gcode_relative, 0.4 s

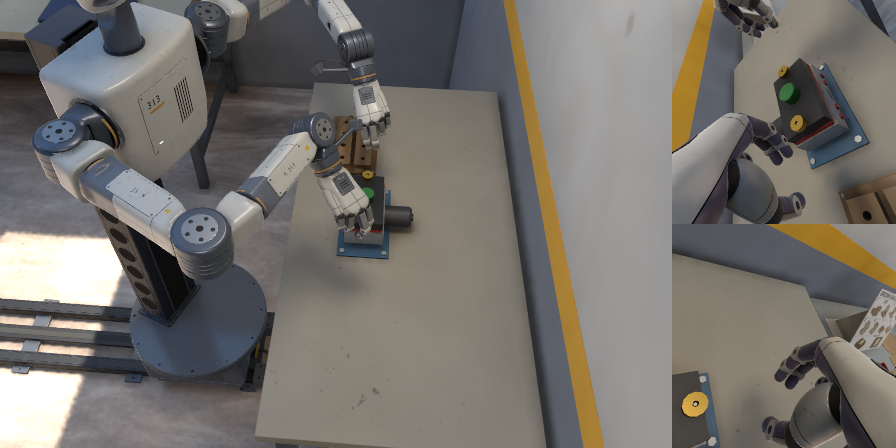R 546 16 164, 0 0 -100, 93 -37 0, 39, tips 15 20 124, 24 74 125, 6 74 126, -10 40 66, -22 39 59. L 464 295 148, 17 14 -98, -55 84 2, 39, tips 15 -20 124, 23 -74 125, 6 -74 125, -10 -41 66, -21 -39 60. Base. Camera 877 -721 1144, -28 57 -77, 89 45 0

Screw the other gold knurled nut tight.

T2 G91 G1 X-5.5 Y14.1 Z0.0 A0.2 B-2.1 C6.6 S39.6
